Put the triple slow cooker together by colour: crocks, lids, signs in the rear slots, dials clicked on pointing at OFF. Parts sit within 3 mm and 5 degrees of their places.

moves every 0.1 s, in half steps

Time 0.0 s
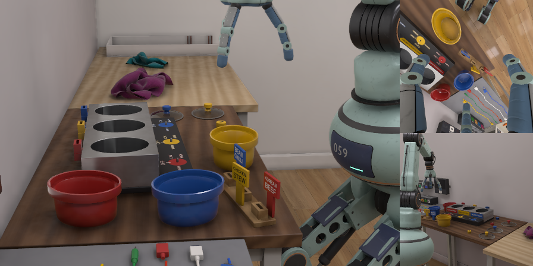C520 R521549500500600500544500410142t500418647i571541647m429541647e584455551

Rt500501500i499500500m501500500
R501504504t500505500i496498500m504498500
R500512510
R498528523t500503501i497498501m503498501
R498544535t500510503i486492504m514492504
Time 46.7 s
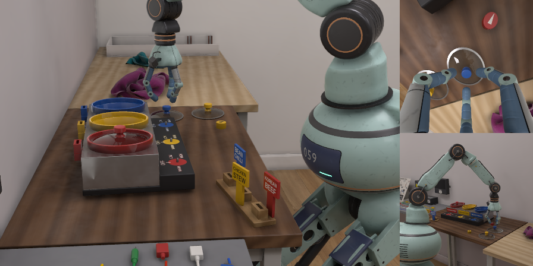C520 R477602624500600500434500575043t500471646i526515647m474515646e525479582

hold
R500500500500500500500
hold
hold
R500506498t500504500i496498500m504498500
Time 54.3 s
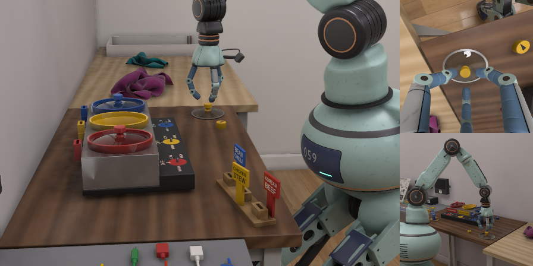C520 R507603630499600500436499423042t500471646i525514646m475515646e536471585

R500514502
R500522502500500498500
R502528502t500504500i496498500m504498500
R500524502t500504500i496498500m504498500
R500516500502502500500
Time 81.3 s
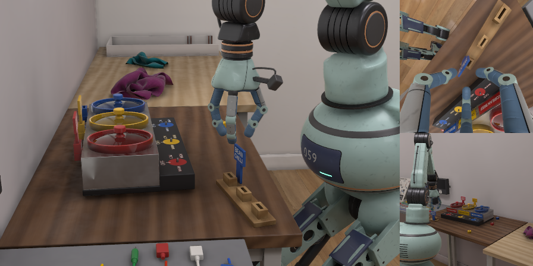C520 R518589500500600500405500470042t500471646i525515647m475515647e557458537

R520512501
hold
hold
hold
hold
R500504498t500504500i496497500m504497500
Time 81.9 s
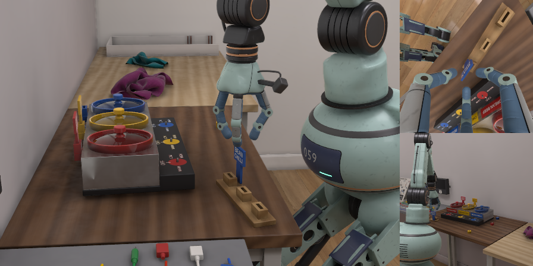C520 R520590500500600500405500470042t500471646i525515647m475515647e558458537

R500510498
R497520496t500504500i496497500m504497500
R497528496500498502500t500504501i496497500m505497500
R498530498t500504501i496498500m505498500
R500530500500500500500t500504500i495498500m505498500
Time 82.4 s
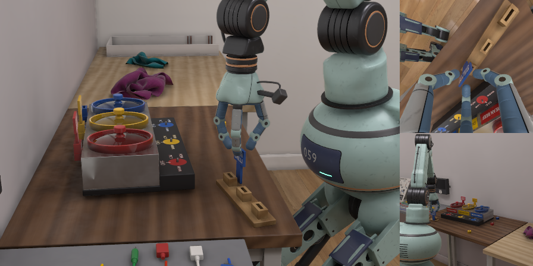C520 R519595499499600501405500469028t500477647i519511647m481511647e554461533

R500522500t500506500i495498500m505497500
R500514500t500506500i495497500m505497500
Rt500505500i496497500m505497500
Rt500506500i495497500m505497500
Rt500506500i495497500m505497500
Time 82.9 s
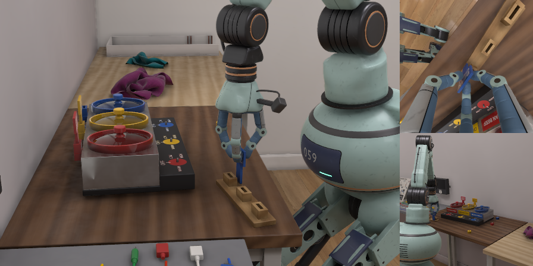C520 R519599499500600500405500469013t500485647i513507647m488507647e552462531

Rt500505500i495497500m505497500
Rt500501499i495497499m501499499
Rt500500499i494496499
Ri494496499
Rt500505498i496497498m505497498
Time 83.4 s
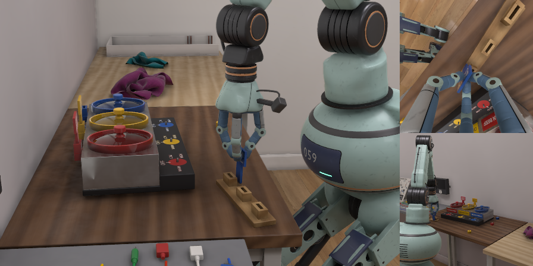C520 R519599499500600500405500469007t500486647i507505647m490506647e552462531

Rt500514493i488492491m515491491
R500498500t500521488i480487483m523486483
R500490500t500523486i477485480m523485481
R500478500m521485483
R500458500t500521487m522486482
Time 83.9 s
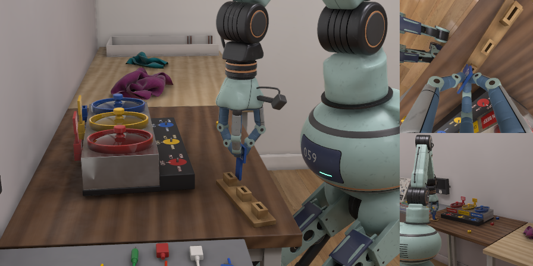C520 R519596499500600500405500470001t500489646i505504646m494505645e553461533

R498440502
R486422510
R467414524500502500500
R444416540500504500500
R424424555500504500500
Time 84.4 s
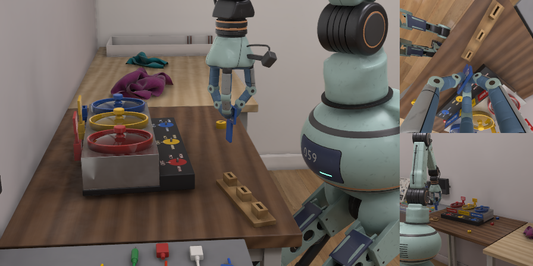C520 R512576504499600500404499471001t500489646i505504646m494505645e564455544

R409444564502504500500i479484481
R402462569502506500500
R397480574502506500500
R397494576502506502500
R395502576502506502500
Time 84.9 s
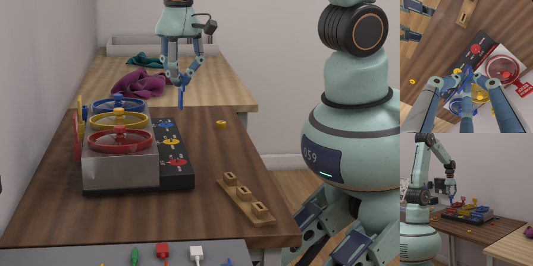C520 R487566523500600500403500476001t500489646i505504646m495505645e557457544

R395502574500504502500
R395502574500504502500
R395504576502506502500
R397504574502506502500
R395504574502506502500
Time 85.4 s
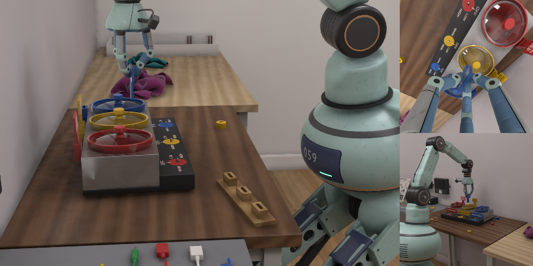C520 R459566544500600500402500480000t500489646i505504646m495505645e537466547

R397512576500506502500
R399522573500506502500i480484482
R407534566502504502500
R420544558502504502500
R442540542
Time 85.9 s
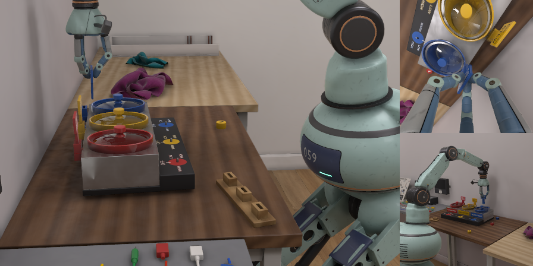C520 R434572562500600500401500485000t500489646i505504646m495505645e516484555

R463528524500502502500
R483514509
hold
hold
hold
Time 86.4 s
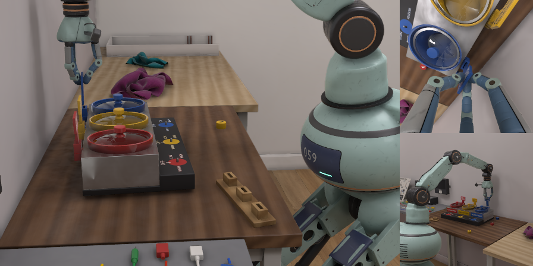C520 R429576566499600500401500486000t500489646i505504646m495505645e512489556

R500500500t499521488i480483482
R498502500502504498500
R498506502503508495500
R498508500501506496500
R498508500
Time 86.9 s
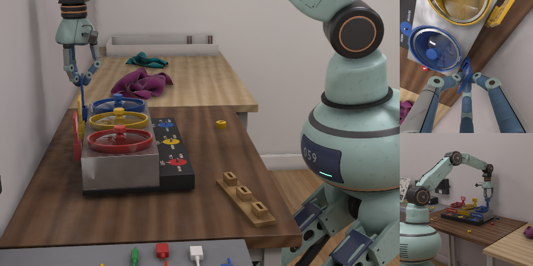C520 R429577566502600501401502489000t500489646i505504646m495505645e511491556

R500508500
R500510500
R500500500
hold
hold
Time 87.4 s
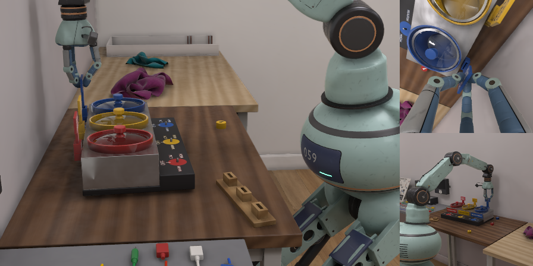C520 R429578566502600501401502489000t500489646i505504646m495505645e510491556

Rt499521487i481482482
hold
hold
hold
R500498500
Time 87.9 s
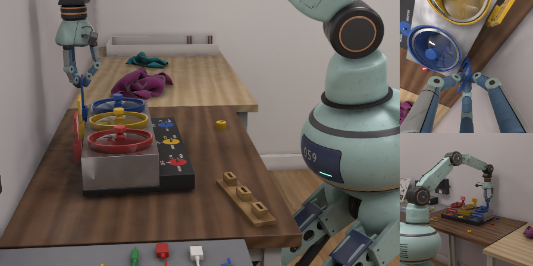C520 R429578566502600501401502489000t500489646i506504646m495504645e510491556

R500496500
R500496500
R500496500
Rt499521487
Rt499521487
Rt499521487
Rt499521487
Rt499521487
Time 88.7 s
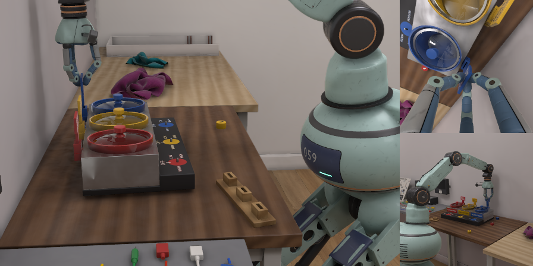C520 R429577566502600501401502489000t500489646i506504646m495504645e511491556

R500500500498504498500t499521487
R500502500497506496500t499521487
Rt499521487i481482483
R500504500t499522487
R500506500t499522487
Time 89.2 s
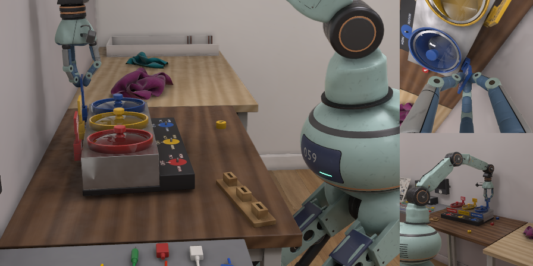C520 R429578566504600500400504492000t500489646i506504646m495505645e510492557

R500508500t499522487
R500510500t498521487
R500510500t498521487
R500510500t498522487
R500510500t498522487
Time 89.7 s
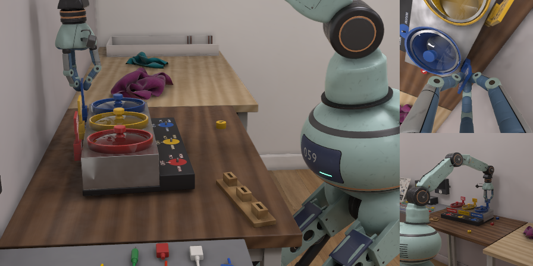C520 R429580566504600500400504492000t500489646i506504646m495505644e509493557

R500510500t498522487i482481483
R500510500t498522487
R500510500t498522487
R500508500t498522487
R500506500t498522487
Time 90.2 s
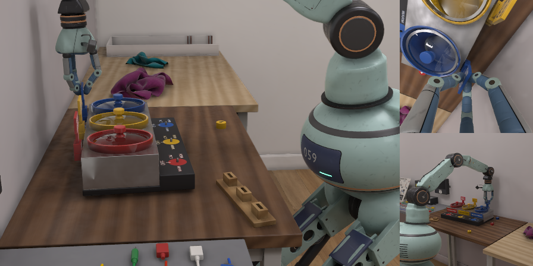C520 R429583566503600500400503492000t500489646i506503646m495504644e509494557

Rt498522487i482482483
R500500500t498522487
Rt498522486m521485482
Rt498522486
Rt498522486
Rt498522487
Rt498522487
Rt499518490i484488488m517488486
Rt500507497i494494496m507495496
R500498500t500499500i501500500m499500500
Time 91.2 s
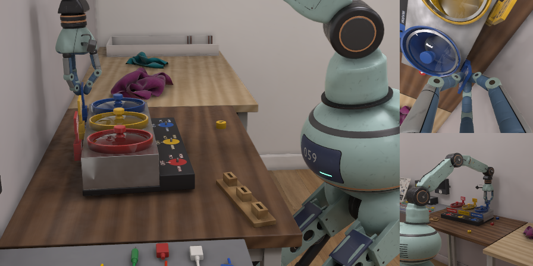C520 R429582566504600500400504492002t500488647i507504646m495505645e509494557

Rt500497500i502501500m498501500
Rt500496499i504502499m496502499
Rt500485499i515508500m486507501
Rt500483499i515508500m485507501
R500492500t500490500i512507501m487506502
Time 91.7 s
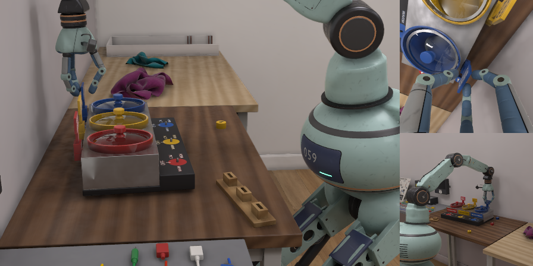C520 R429582566504600500400504492032t500472646i519511646m482511646e509494557

R501480504500498498500t500498500
R498460512500488498500m496502501
R494446523498478498500i501501500
R490450538497468496500
R488466551499458496500
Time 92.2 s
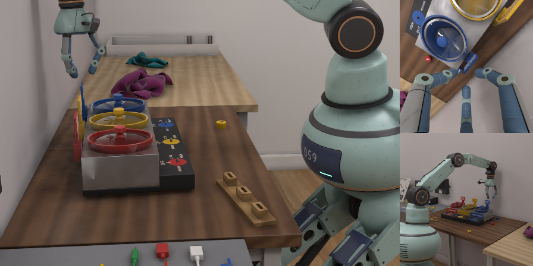C520 R427571573506600500404506473038t500472646i523513646m477514647e509494560

R487492557499450496500
R487514557497448494500
R487538555497452494500
R488556549497458496500
R491572534497468496500
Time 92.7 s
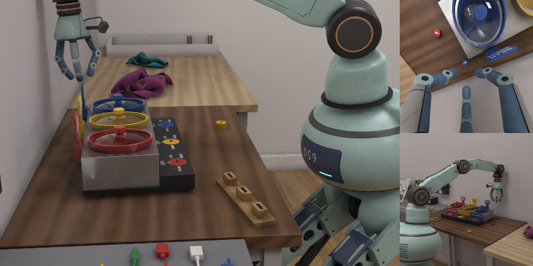C520 R424579587510599501425508435038t500472646i523513646m477514647e503505568

R495580521500480498500
R498584511500490500500
R500584502
R502576500
R500566500
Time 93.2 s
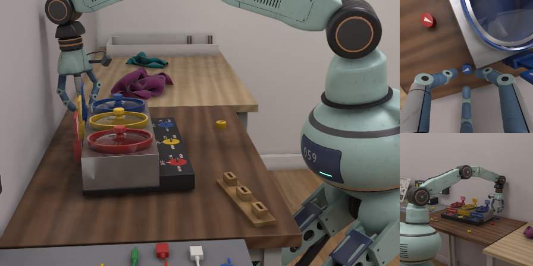C520 R424601589511599501429508430038t500472646i523513646m477514647e499515569

R500550500
R500532500
R500514500
hold
hold
